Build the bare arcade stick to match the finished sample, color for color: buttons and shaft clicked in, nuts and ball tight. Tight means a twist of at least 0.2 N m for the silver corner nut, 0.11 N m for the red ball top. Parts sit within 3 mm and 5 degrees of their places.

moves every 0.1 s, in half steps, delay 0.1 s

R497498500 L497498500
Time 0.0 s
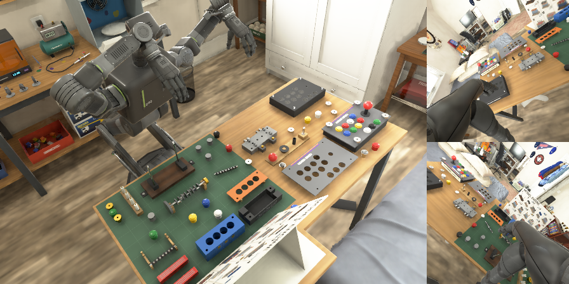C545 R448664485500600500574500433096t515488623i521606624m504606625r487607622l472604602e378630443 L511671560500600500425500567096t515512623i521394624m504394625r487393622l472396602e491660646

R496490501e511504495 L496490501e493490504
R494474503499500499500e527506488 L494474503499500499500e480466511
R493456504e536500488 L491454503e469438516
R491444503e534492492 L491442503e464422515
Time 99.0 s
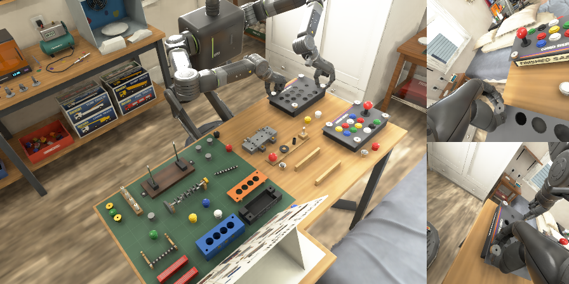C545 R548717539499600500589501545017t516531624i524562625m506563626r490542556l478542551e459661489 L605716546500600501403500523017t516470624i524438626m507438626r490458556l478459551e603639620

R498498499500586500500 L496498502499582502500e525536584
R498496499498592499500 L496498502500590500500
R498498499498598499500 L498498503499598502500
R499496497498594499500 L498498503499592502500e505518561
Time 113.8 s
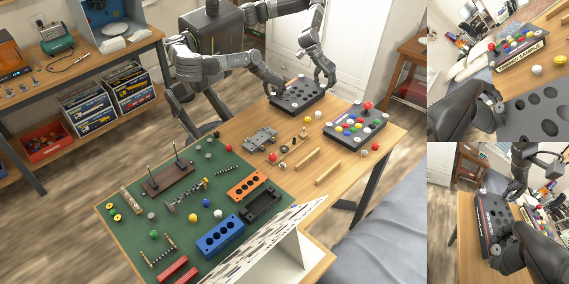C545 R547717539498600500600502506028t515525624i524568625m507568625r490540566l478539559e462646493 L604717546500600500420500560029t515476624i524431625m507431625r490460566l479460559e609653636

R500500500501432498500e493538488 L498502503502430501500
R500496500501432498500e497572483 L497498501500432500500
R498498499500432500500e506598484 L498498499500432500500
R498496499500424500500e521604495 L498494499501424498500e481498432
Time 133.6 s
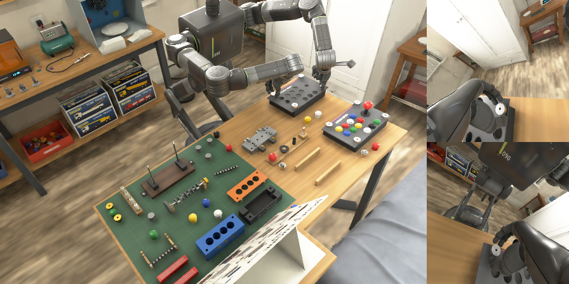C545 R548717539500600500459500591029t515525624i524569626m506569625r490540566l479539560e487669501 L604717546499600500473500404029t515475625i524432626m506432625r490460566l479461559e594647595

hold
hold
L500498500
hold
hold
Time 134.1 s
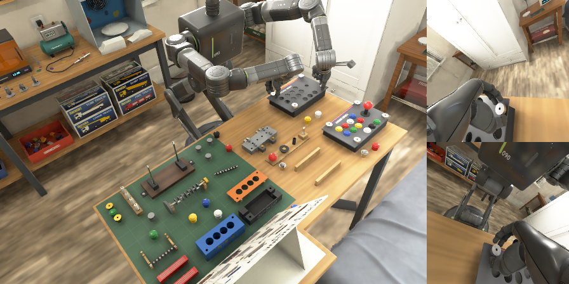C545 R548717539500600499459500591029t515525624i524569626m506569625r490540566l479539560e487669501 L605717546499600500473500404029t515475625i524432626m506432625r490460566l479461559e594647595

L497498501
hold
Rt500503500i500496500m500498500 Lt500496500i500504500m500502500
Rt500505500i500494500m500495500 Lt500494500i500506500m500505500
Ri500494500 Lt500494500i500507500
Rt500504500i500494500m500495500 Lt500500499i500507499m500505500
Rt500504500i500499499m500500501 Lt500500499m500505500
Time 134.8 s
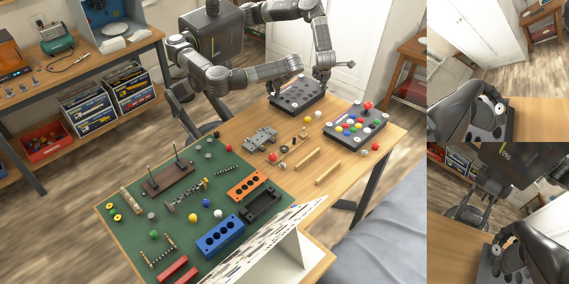C545 R548717539500600499459500591021t515529624i524564626m506565625r490540566l479539560e487669501 L605717546499600500473500404021t515472625i524437626m506436625r490460566l479461559e594647595

Rt500505499i499496499m500498499r500500499l500500499 Lt500497499i499502499m499500500
Rt501511496i498493497m500495497r500500497l500500498 Lt501489498i499504499m500501499r500500499l500500499
Rt502516494i498490497m500492496l501500497 Lt502482496i499507498m500504498r500500497l501500497
R497498501500508500500r500500497 L497498501498506499500t502480494i499509497m500507497
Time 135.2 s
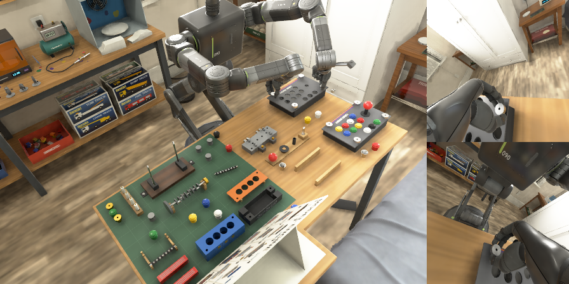C545 R548717539500600499459500591018t515530624i524563626m506564625r490540565l479539559e487669501 L605717546499600500473500404019t515472624i524439626m506437625r490460566l478461559e594647595

R499496502500544500500i499490497m499492497r500500497l501501497 L499498502498544499500t502482495i498510497r500500497l501499497
R499496502498584499500r500500497e432496461 L499496502500584500500t501485496i498509497r500500497e508468527
R497496501498606499500r500500497l500500498 L498496503501606498500t501488497i498508498m500505498l500500498
R497496501501612498500t501515496r500501497l500500498e409482460 L496496502500612500500t501486496m500505498r500500497l500500498
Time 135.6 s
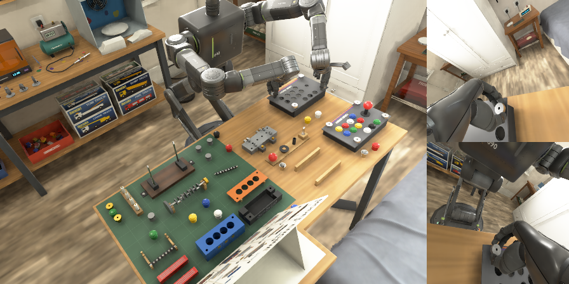C545 R548717539499600499487501599016t515531624i525562625m506563625r490540561l479540555e481669497 L605717546499600500446500416017t515470624i524439626m506438625r490460562l479460556e595644598

R500498500501612498500 L499498502500610500500t501483495i498509497m500506498l500500498
R500496500501608498500r500501497l500501498e428448478 L499498502500608500500t501482494i498511496m500507497r500499497l500499498e526478568
R500496500501596498500 L498498503500596500500l500499498
R500496500501582498500e469434499 L498498503500582500500e531512569
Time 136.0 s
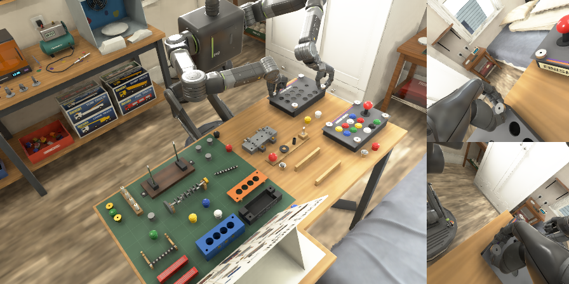C545 R547717539499600500560501580016t515531624i525562625m506563625r490541558l479540553e464663490 L605717546500600501403500478017t516470624i524439626m506438625r490460559l479460553e599638610

R500496500498576499500r500501499l500501499 L499498502500574500500t500483495m499507497r499499499l500499499
R500496500498574499500e497454508 L499498502500572500500
R498498499500570500500e505494503 L499496502499570502500
R498498499500570500500t501516495m500494498r499501499l500501499 L499498502499570502500t499483495r500499499l500500499
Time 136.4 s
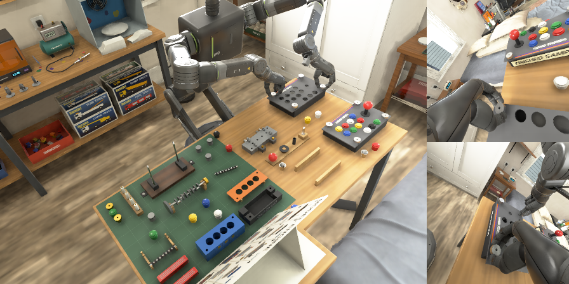C545 R548717539499600500593501537016t515531624i525562625m506563624r490542556l478541552e460651491 L604717546500600501405500532017t516470624i524438626m506438625r490458557l478458551e604640624

R498498499500578500500 L499498502499576502500
R498496499498590499500 L498498503500586500500e511520570
R498498499498592499500 L498498503498590499500
R499496497498584499500 L501498503499582502500e503512545
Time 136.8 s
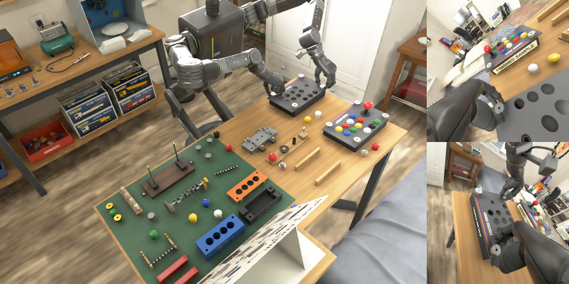C545 R547717539499600501599501483016t515531624i525562625m506563625r490542556l478542551e465651492 L604717546500600501436499577016t516469624i524438626m506437625r490458556l478458551e607643638

R499496497500576500500 L501498503499574502500
R499498497500572500500 L500496500499568502500
R498498499500570500500e563496532 L500498500499566502500e513548516
R498496499499570502500 L500498500499568502500e513570509
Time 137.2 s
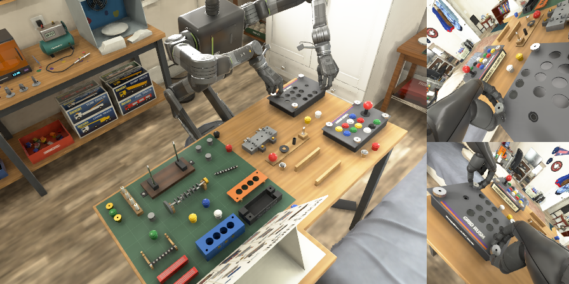C545 R548717539500600501575501434017t515530624i525561625m506562625r490542556l478542551e477651497 L604717546501600501486500599016t515469624i524438626m506437625r490458556l478458551e608646645

R497498498499570502500 L502496501499570502500e512576496
R497498498499580502500e560504540 L500496500500578500500e510576478
R497498498502590501500e560478550 L500498500500590500500
R497498498502600501500e562466561 L500498500500600500500
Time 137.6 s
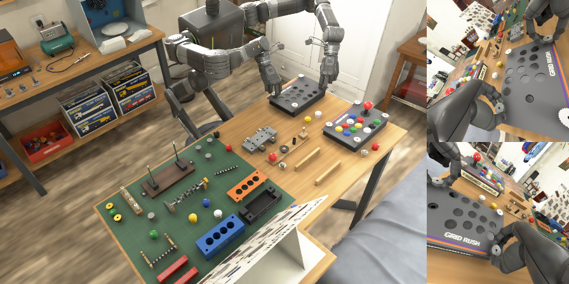C545 R548717539501600501533500406017t514530624i525561625m506562625r490542556l478542551e489651504 L604717546501600500535500594016t515469624i524438626m506437625r490458556l478458551e610660644

R497496498500608500500e554506546 L500498500500608500500
R496496499499598502500 L498498499500596500500t499484495r500499500
R496498499501570503500t503518495i498493498r500501500 L498496499502570501500
R496498499502548501500 L497496501502548501500
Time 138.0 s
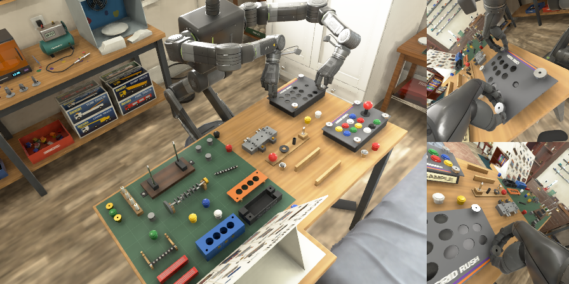C545 R548717539501600500464500407016t514530624i525560625m506562625r490542556l478542551e500652513 L605717546500600499587500549016t515469624i524438626m506437625r490457556l478458551e610666630

R496498499502540501500 L497496501503540499500
R496498502502540501500e512468522 L497496501501538498500
R495498504502538501500e517396557 L498496499501538498500
R496496499500528500500e510386564 L497496501500528500500
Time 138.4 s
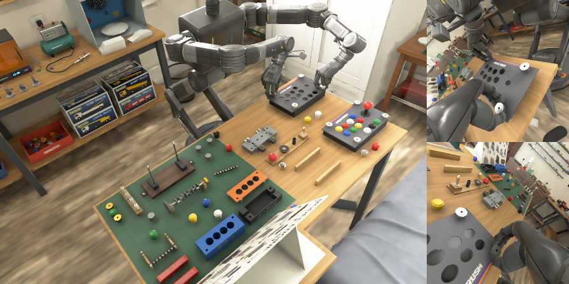C545 R548717539500600500437500422016t514530624i524561625m506563625r490543556l478542551e503652516 L605717546500600499598500519016t515469624i524438626m506437625r490457556l478458551e608667621

R496496499501516498500
hold
hold
hold
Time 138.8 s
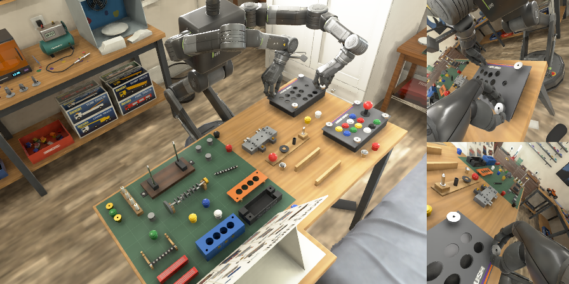C545 R548717539501600499427500431016t514530624i524561625m506563625r490543556l478542551e504638523 L605717546499600499600501507016t514469624i524439626m506437625r490457556l478458551e607667617

Rt502512497i499495499m500496499 Lt500489497i499507498m500505498
Rt501503500i500499500m500499500 Lt500497500i500502500m500501500
Rt500499500i500501500m500501500e502512494 Lt500501500i500499500m500499500
Rt500499500i500502500m500502500 L497498501t500501500i500499500m500499500
R497500501t500499500i500502500m500502500 Lt500501500i500498500m500498500
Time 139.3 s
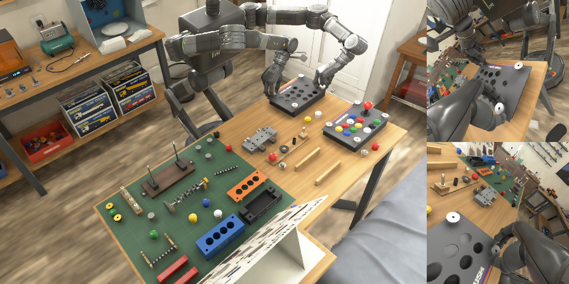C545 R548717539501600499427500431020t514528625i525562626m506563625r490543556l478542551e504638523 L605717546500600499600500507020t515471625i524437626m506436625r490457556l478458551e607667617

Rt500499500i500503500m500503500 Lt500502500i500498500m500497500
Rt500496500i500506500m500504500r500499502l500499501 Lt500504499i499494499m500495500r500501502l500501501
Rt501497499r501496504l501497503 Lm500497500r500500504l501502505
Rt501499499i499503500r500499505l501498506 Li500497500r500501504l500501504
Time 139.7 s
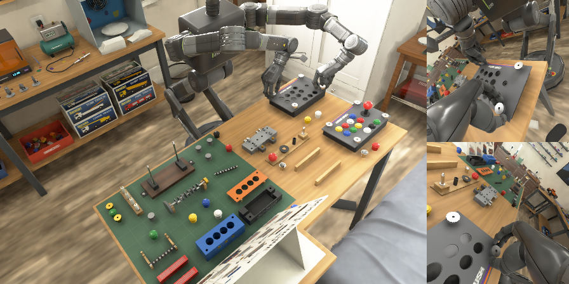C545 R548717539501600500427501431027t514525625i524567626m506567625r490542557l478541551e504639522 L605717546500600499600500507027t514474624i524433625m506432625r490457557l478459551e607667617

Rr500499503l501499503 Lt501500500i500499500l501502504
Rr500501504l500500502 Lr500503504l501501504
Rr500501503l500500502 Lm501500500r500502505l501501504
R497498501500486500500r500501503e501508496 L497498501501488498500
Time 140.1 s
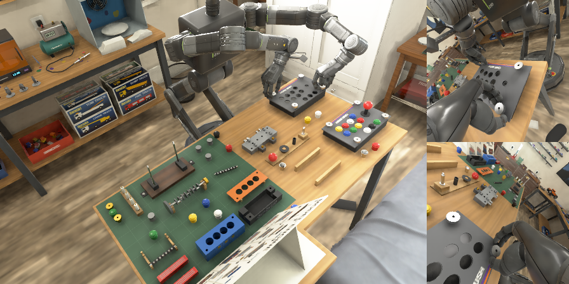C545 R548717539501600500427501431029t515525624i524569626m506568625r490541562l478540556e504639522 L605717546500600499600500507029t515475624i524431625m506431625r490460563l479461557e607667617

R497498501502446501500r500500502e486532467 L498498499501448498500
R497498501502410501500l500500502e473560441 L497498501500410500500r500500501l500500501
R497498501500392500500r500499501 L496496502498390499500
R498498499499392497500r500499501 L496496502497390501500
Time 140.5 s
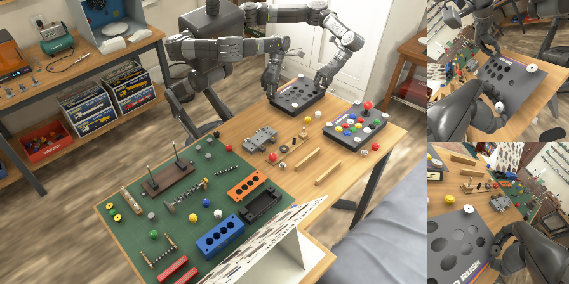C545 R548717539500600501463501407029t515525624i524569626m506568625r490541565l478539558e501645516 L605718546501600501588499547029t515475624i524431625m507431625r490460565l479461559e609667626

R497496501499396497500r500499501l501500501 L497496501497394501500e504478584
R497498501500402500500e445494456 L497496501497402501500
R497498501500410500500 L497496498497410501500
R498500499501416498500 L496498499497416501500
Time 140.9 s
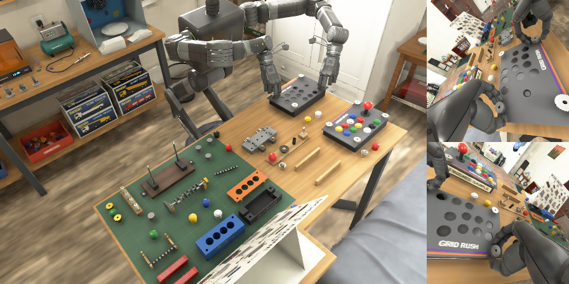C545 R548717539499600501533501406029t515525624i524569626m506568625r490540566l479539560e491644508 L605717546501600500535499594029t515475624i524431625m507431625r490460566l479461560e610663643

R498498499501422498500 L496496499499420502500e497470512
R497498501500424500500 L496496499500424500500e499482502
R496498499500424500500 L497496501500422500500
R496498499501422498500e430506468 L497498501500420500500
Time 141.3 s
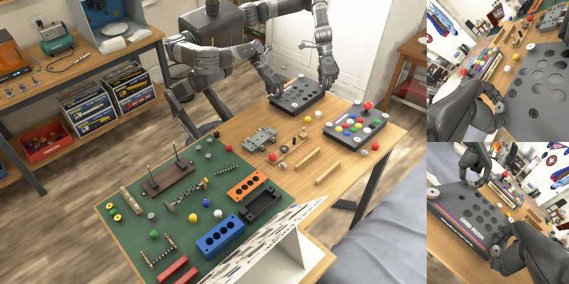C545 R548717539499600500578501438029t515525624i524569626m506568625r490540566l479539560e479645499 L604717546500600501481500598029t515475624i524431625m507431625r490460566l479461560e610658647

R497498501501416498500 L498496499500414500500
R497498501501410498500e437498479 L498496499500408500500
R497498498502414501500 L498496499501412498500
R498498499502424501500 L498496499501422498500
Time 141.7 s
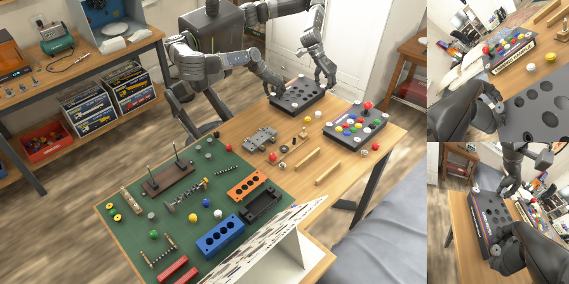C545 R547717539499600500600501493029t515525624i523569626m506568625r490540566l479539560e465645494 L605717546500600500428500569029t515475624i524431625m507431625r490460566l479461560e610657641

R500498500501430498500 L497500501501428498500
R501498498501432498500 L497500501500430500500
R499496497501432498500e493554486 L497498501502432501500
R499496502501432498500e500590483 L497498501502432501500
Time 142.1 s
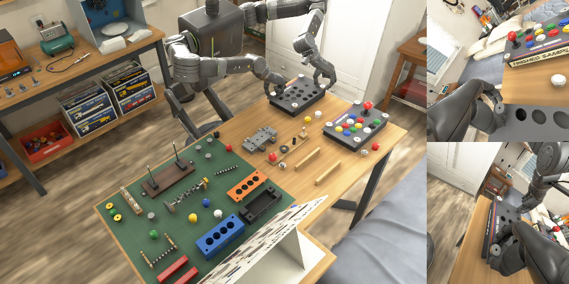C545 R548717539499600500591501542029t515525624i523569626m506568625r490540566l479539560e461646492 L605717546500600499403500526029t515475624i524431625m507431625r490460566l479461560e609656628

R497498501501428498500e511610488 L497498501503430499500
R497500501500416500500e533598501 L497498501503416499500e475486426
R497500501500402500500 L497498501500402500500e464458418
R499498502500392500500 L500496500500394500500e453442415
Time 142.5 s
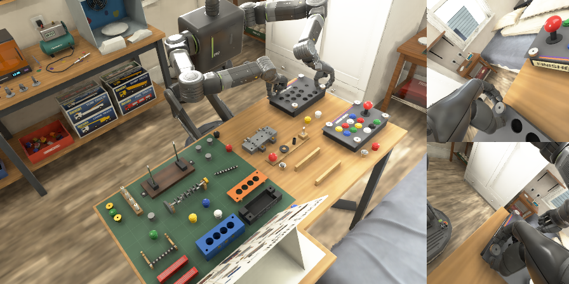C545 R548717539499600500556501583029t515525624i523569626m506568625r490540566l479539560e463665490 L604717546499600500404499471029t515475624i524431625m507431625r490460566l479461560e606656614

R499498502498388499500 L501496503501390498500e450450423
R498498503498384499500 L499496502500386500500e456476432
R499498502500390500500e593494548 L499496502500392500500e463492444
R501498503499426502500 L500496500500428500500
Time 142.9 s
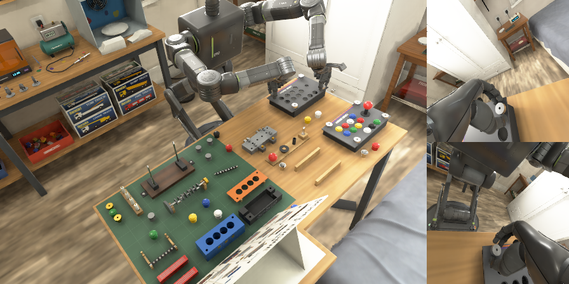C545 R547717539500600500481500598029t515525624i523569626m506568625r490540566l479539560e479670496 L604717546499600500452500412029t515475624i524431625m507431625r490460566l479461560e596647599

R499498502497468501500 L499496502500470500500
R497498501 L496498502500494500500
hold
R498498499
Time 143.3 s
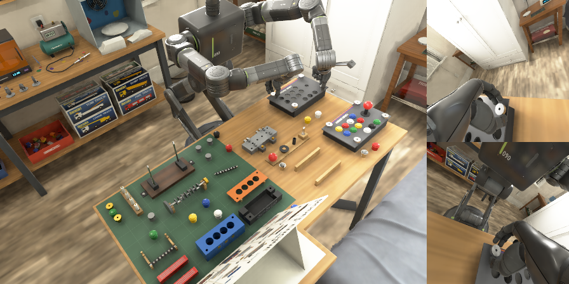C545 R548717539500600500459500591029t515525624i523569626m506568625r490540566l479539560e487669501 L605717546500600500473500404029t515475624i524431625m507431625r490460566l479461560e594647595

hold
Rt500501501i500496500m501498500 Lt500499500i500501500m500502500
Rt500504500i500494499m501495500 Lt500496500i500504500m500505500
Rt500505500i500493500
